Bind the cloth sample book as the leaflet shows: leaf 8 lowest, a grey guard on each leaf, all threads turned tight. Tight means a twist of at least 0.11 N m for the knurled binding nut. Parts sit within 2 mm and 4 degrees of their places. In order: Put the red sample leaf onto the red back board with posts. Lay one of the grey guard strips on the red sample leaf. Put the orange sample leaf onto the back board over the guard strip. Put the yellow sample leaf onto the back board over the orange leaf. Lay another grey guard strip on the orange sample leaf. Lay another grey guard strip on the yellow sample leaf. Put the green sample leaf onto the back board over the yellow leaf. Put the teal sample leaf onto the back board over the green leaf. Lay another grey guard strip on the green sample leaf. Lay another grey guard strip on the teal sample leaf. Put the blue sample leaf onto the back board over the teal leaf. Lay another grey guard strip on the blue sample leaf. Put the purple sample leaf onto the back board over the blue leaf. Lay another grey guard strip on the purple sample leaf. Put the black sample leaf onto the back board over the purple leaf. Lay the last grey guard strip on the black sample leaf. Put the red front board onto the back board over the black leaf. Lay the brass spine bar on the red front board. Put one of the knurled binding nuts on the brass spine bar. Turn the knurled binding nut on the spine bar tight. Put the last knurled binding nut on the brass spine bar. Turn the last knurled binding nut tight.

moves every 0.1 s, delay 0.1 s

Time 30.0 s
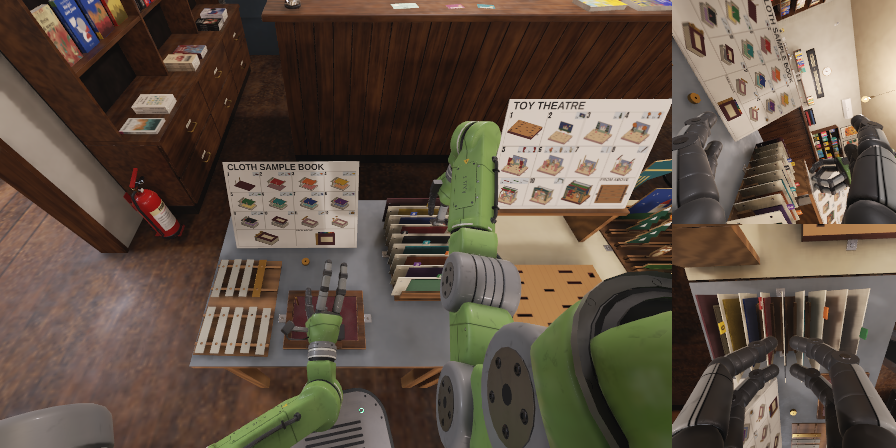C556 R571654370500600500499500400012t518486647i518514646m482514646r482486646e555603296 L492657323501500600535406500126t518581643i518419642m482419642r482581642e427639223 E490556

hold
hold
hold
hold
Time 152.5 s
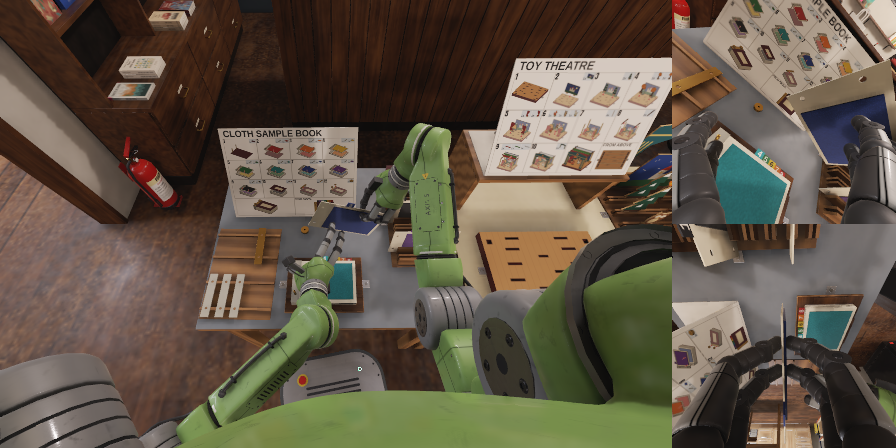C560 R520656348466594500501501400000t519493647i518508647m482508646r482493646e545617273 L486667331495539592570435531126t518581643i518419643m482419643r482581643e432635222 E490560

L510488507523498477500
L510489507522498477500
L509491505519498480500
L506493504514498485500
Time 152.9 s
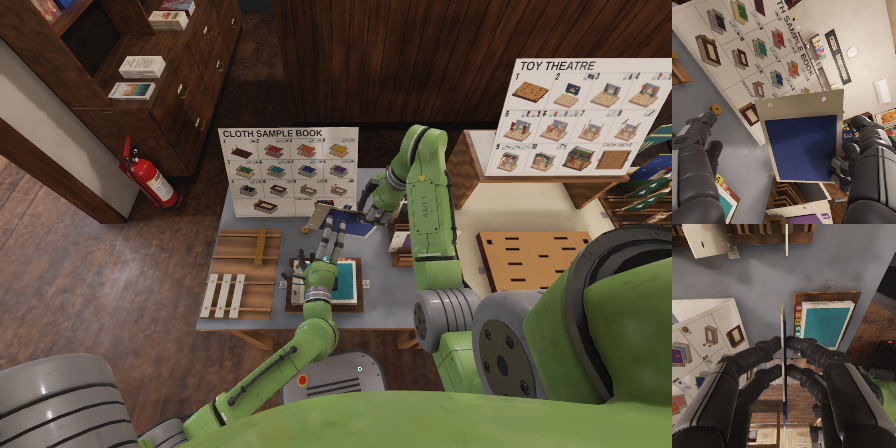C560 R520656347466594500500500400000t519493647i518508647m482508646r482493646e545617273 L490662334500510600544410509126t518581643i518419643m482419643r482581643e433639224 E490560

L503495502508499492500
hold
hold
hold
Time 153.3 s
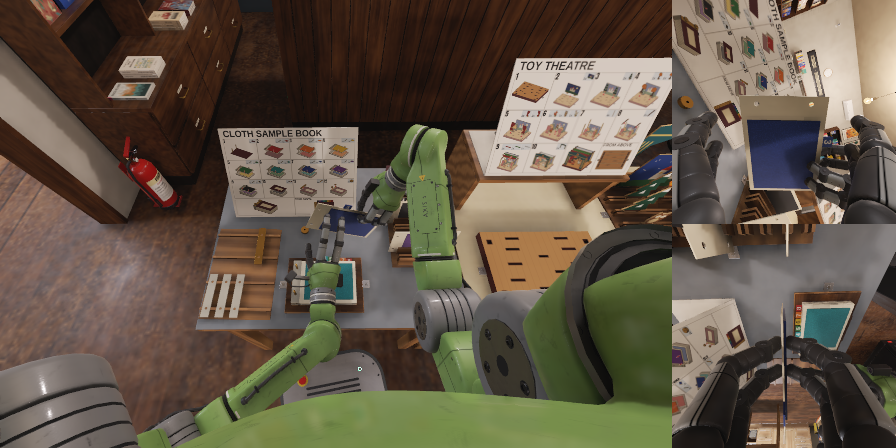C560 R520656347466594500501500400000t519493647i518508647m482508646r482493646e545617273 L492660335499500600534406500126t518581643i518419643m482419643r482581643e434640225 E490560

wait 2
R500499500 L500500499
hold
L500500499
hold
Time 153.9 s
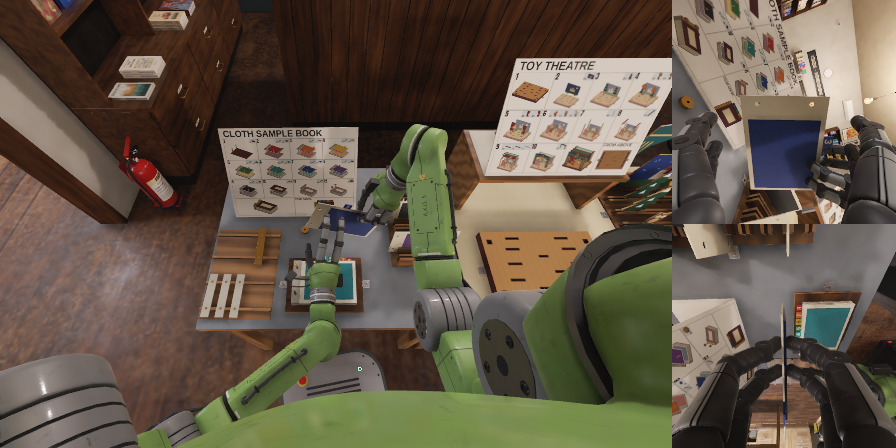C560 R520656347466594500501500400000t519493647i518508647m482508646r482493646e545617273 L492660335499500600535406500126t518581643i518419643m482419643r482581643e434640225 E490560

hold
L500499504
L500499511
L500499519500501499500
L500499523
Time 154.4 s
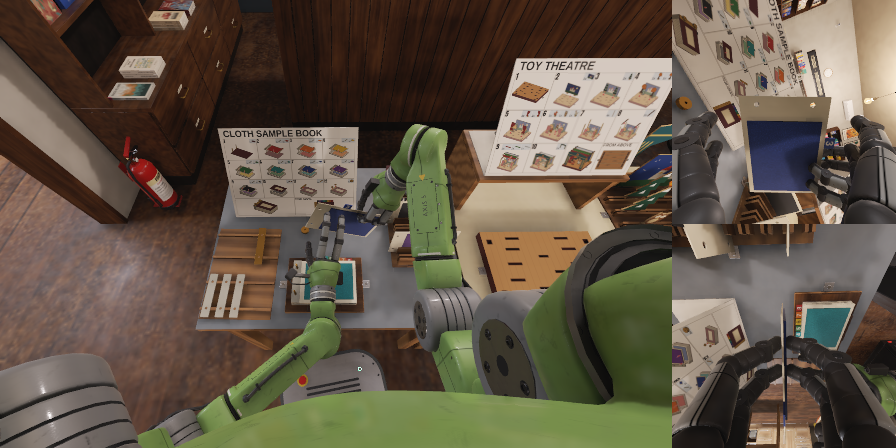C560 R520655347466594500501500400000t519493647i518508647m482508646r482493646e545617273 L492660338499500600534406500126t518581643i518419643m482419643r482581643e437641226 E490560

L500499521
L500499515
L500499507
hold
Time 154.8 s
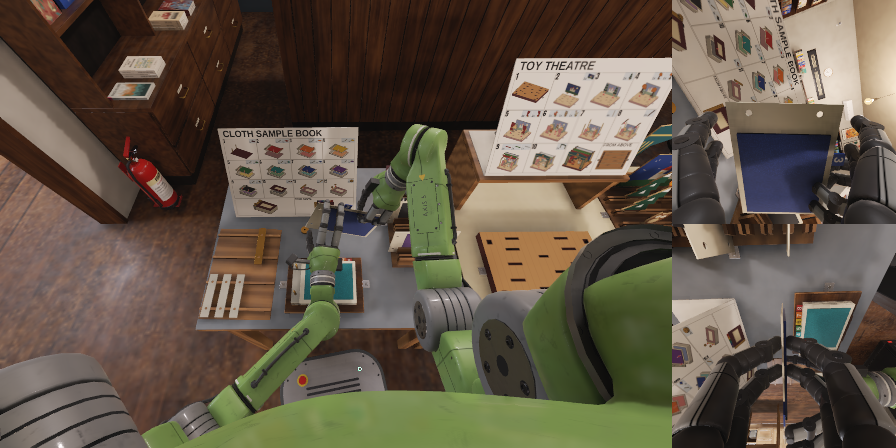C560 R520656347466594500501500400000t519493647i518508647m482508646r482493646e545617273 L492660346500500600534406500126t518581643i518419643m482419643r482581643e441641229 E490560

hold
R500499499
hold
Lt500494503i500504503m500506503r500495503
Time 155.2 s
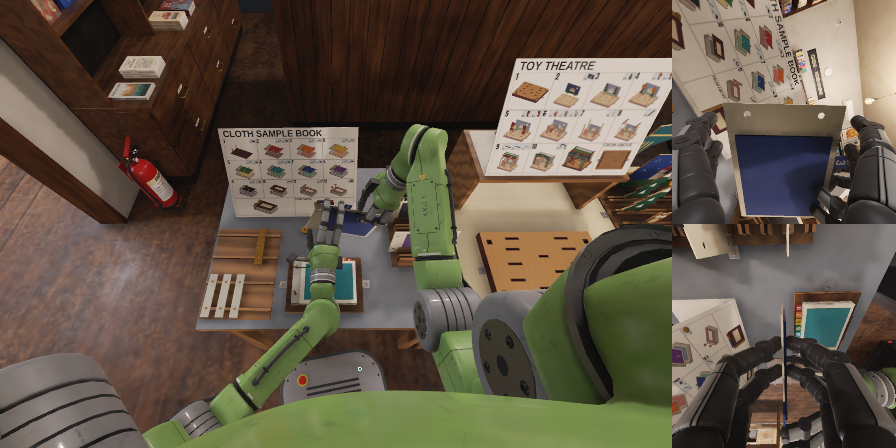C560 R520655347466594500501500400000t519493647i518508647m482508646r482493646e545617273 L492660347500500600534406500126t518581643i518419643m482419643r482581643e441641229 E490560

Lt500489504i500510504m500511504r500490504
Lt500489503i500512503m500512503r500489503
Rt500515492r500517492 Lt500499501i500505502m500503502r500497502
Lt500491504i500517506m500516506r500484506
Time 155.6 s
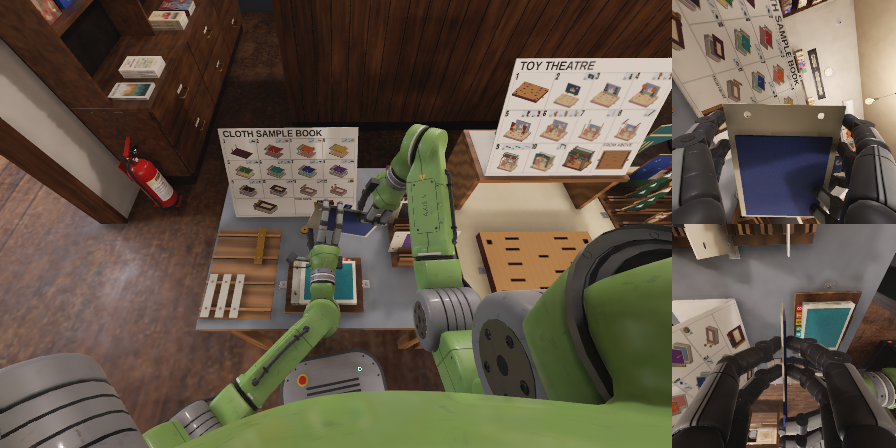C560 R520656347466594500501500400000t519493647i518508647m482508646r482493646e545617273 L492660347500500600534406500126t518572646i518428646m482428646r482572646e441641229 E490560

Lt500479506i500534507m500534507r500466507
Lt500471505i500545505m500545505r500455505
Lm500543504
Lr500456504
Lm500543504
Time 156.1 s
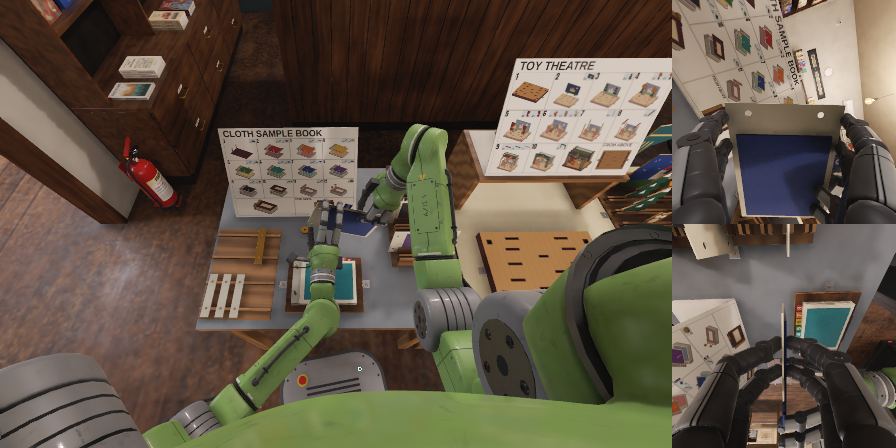C560 R520655347466594500500500400000t519493646i518508647m482508646r482492646e545617273 L492660346500500600534406500124t518570648i518430648m482430648r482570648e441641229 E490560

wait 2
Rt500507497i500489496m500491496r500509497
R500498499t500501500i500499500m500499500r500501500 L500499499
Rt500499500i500501500m500501500r500499500
Rt500499500i500501500m500501500r500499500 L500498499
Rt500498499i500501499m500502499r500498499
R500497499t500497499i500502499m500502499r500498499
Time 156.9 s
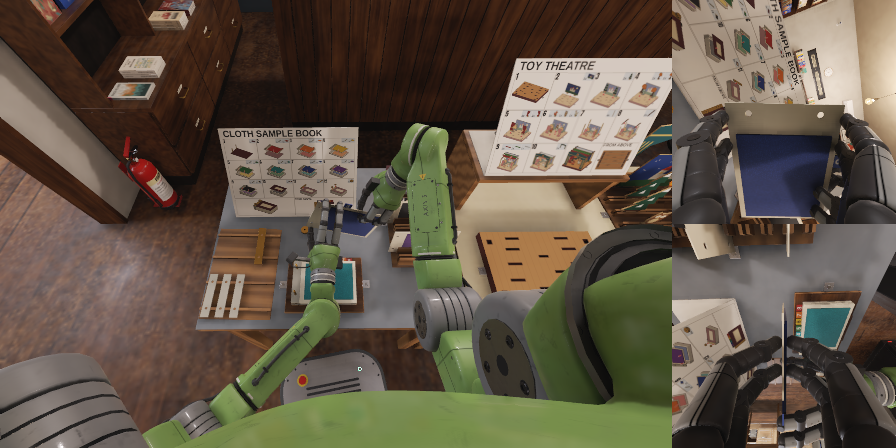C560 R520655347466594500500500400004t519491647i518511648m482510646r482490647e545617273 L492660347500500600534406500124t518570648i518430648m482430648r482570648e441641229 E490560

R503490499t500495499i500505499m500505500r500495499 L499501499
R508482499t500496500i500504500m500504501r500496500 L498503499
R517481498500500498500i500502500m500502501 L497506497497500499500
R527485498499500495500 L496509494492499498500
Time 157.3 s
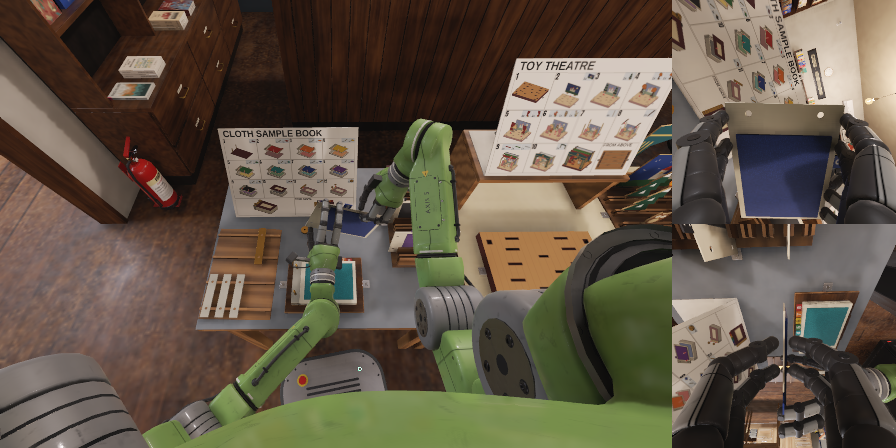C560 R522650347466594500500500400012t519486646i518514647m482514646r482486646e545613274 L491661347500500600534406500124t518570648i518430648m482430648r482570648e441641228 E490560

R536498497499500492500 L494510489484497497500
R542510497499500489500e504498500 L492511485476495496500e496495496
R545518496499499488500 L491511483471495495500
R546518497499499487500 L492512482469495495500
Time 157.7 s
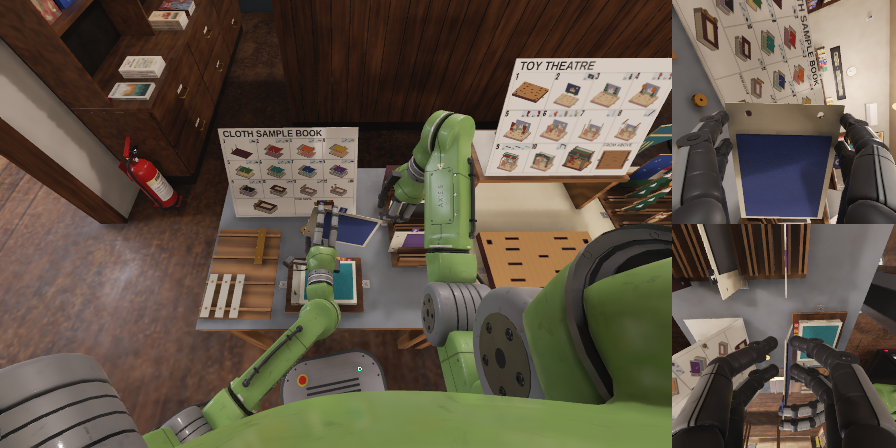C560 R538651347477597499500499400012t519486646i518515647m482514647r482486646e547611274 L488666342496526597529408526124t518570648i518430648m482430648r482570648e438639226 E490560

R546519497500500487500 L492512482469495494500
R546519497500500488500 L492512482469495494500
R547518497501500489500 L491512482469495495500
R547517497501500491500 L491513483468494495500
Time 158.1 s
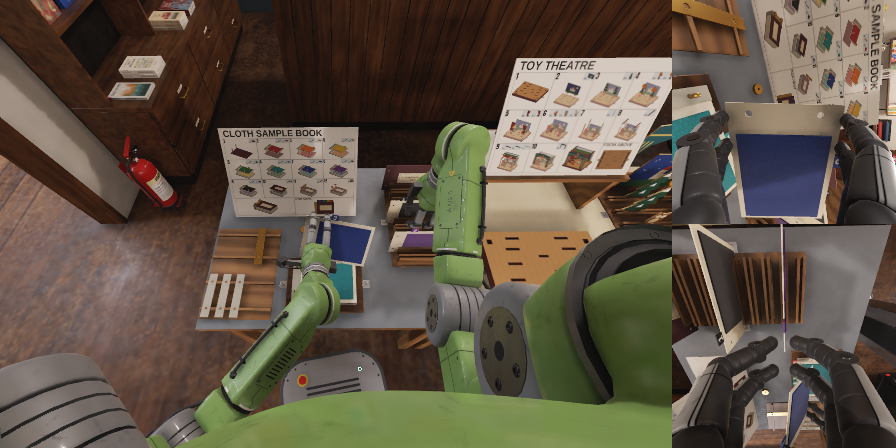C560 R557659346493600498501498400012t519486646i518515647m482514647r482486646e549613273 L485672335493564576519426564124t518570648i518430648m482430648r482570648e441636228 E490560

R548516496501500494500e503506499 L491515484469494495500e517490519
R547515497501500497500 L491516485471494495500
R540511498 L491518486473495495500
R529509498501500499500 L491520487474495496500
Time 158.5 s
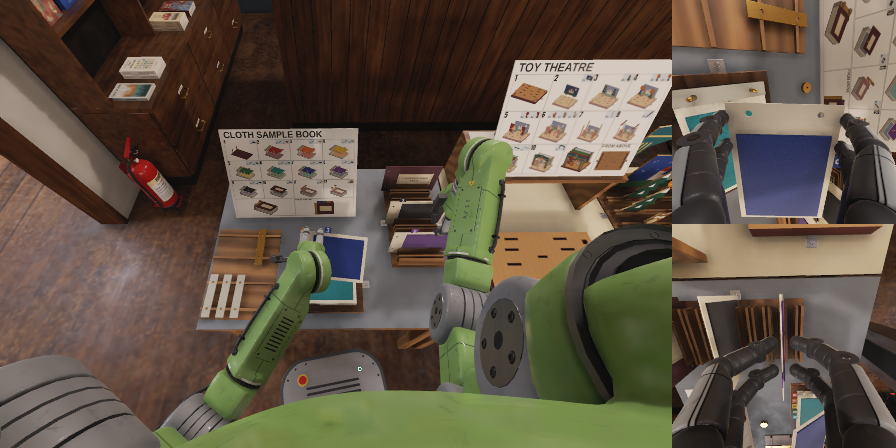C560 R577667345499600499500499400012t519486646i518515647m482514647r482486646e553616274 L481681327494590543510457590124t518570648i518430648m482430648r482570648e447634235 E490560

R515503498 L491520487475495496500
L491521487476495496500
L492516489480496496500
R499499499 L494512492486497497500
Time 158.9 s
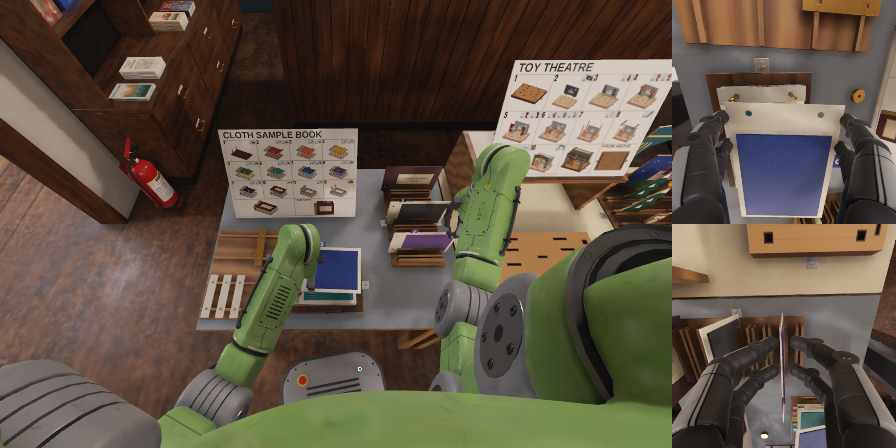C560 R582668344500600499501499400012t519486646i518515647m482514647r482486646e554617274 L478690321498600510502490600124t518570648i518430648m482430648r482570648e451633244 E490560

L497506495492499499500
hold
hold
hold
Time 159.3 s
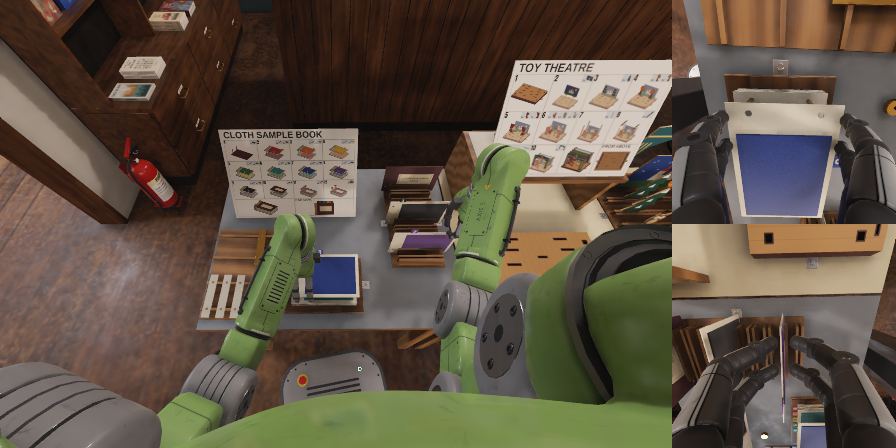C560 R582668344500600500501500400012t519486646i518515647m482514647r482486646e554617274 L477692319500600499501501600124t518570648i518430648m482430648r482570648e452632247 E490560

L498499498
L496500496501500501500
L496502495
L496504495
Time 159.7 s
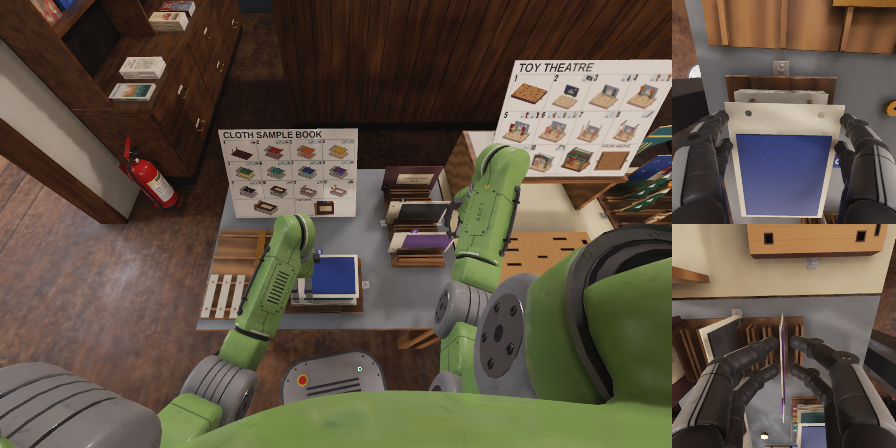C560 R582668344500600500501500400012t519486646i518515647m482514647r482486646e554617274 L477692319499600500501500600124t518570648i518430648m482430648r482570648e451633246 E490560

L497507496
L499509498500499500500
L500508499
L500505499
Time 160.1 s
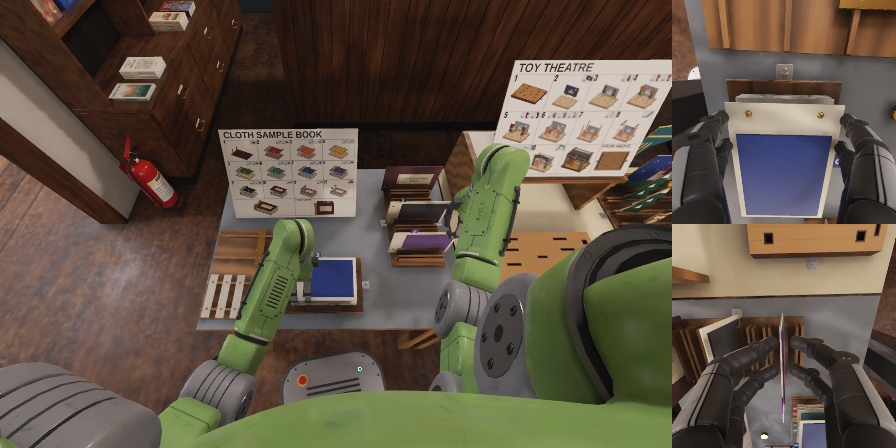C560 R582668344500600500501500400012t519486646i518515647m482514647r482486646e554617274 L476695318498600500500500600124t518570648i518430648m482430648r482570648e451633245 E490560

L499503499
hold
hold
hold
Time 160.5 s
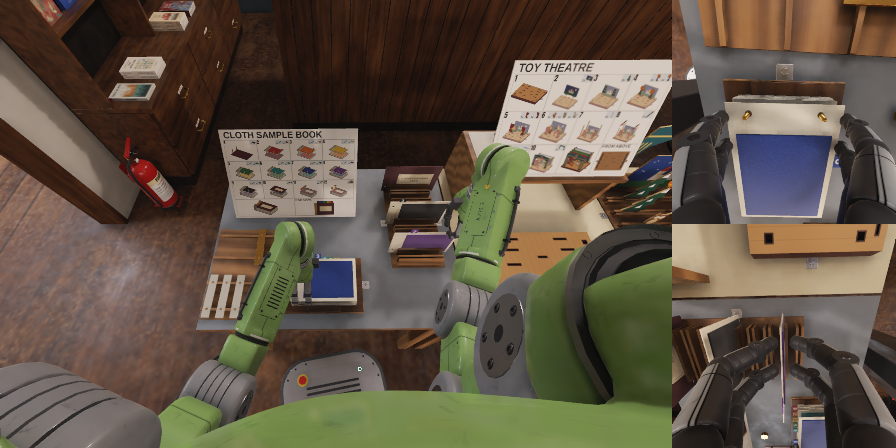C560 R582668344500600500501500400012t519486646i518515647m482514647r482486646e554617274 L476697318498600500500500600124t518570648i518430648m482430648r482570648e451634245 E490560

L500502499
L500505499
L500507499
L499507499500500500500
L499507499
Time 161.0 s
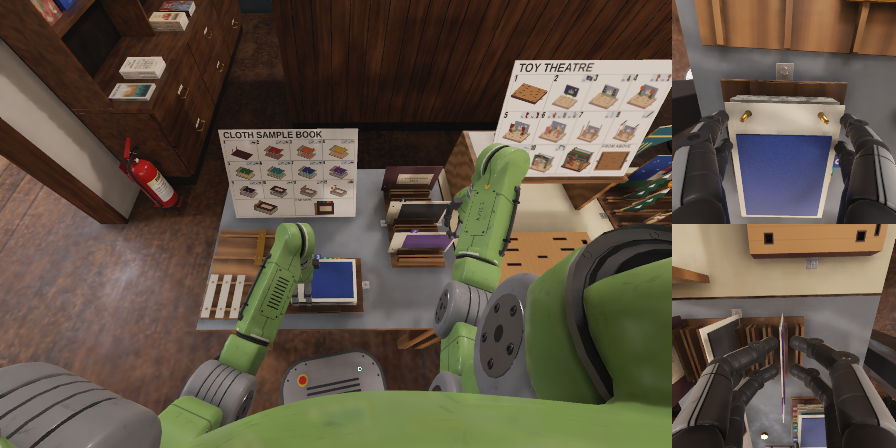C560 R582668344500600500501500400012t519486646i518515647m482514647r482486646e554617274 L476699318498600500500500600124t518570648i518430648m482430648r482570648e451634245 E490560

L499505499
hold
hold
hold
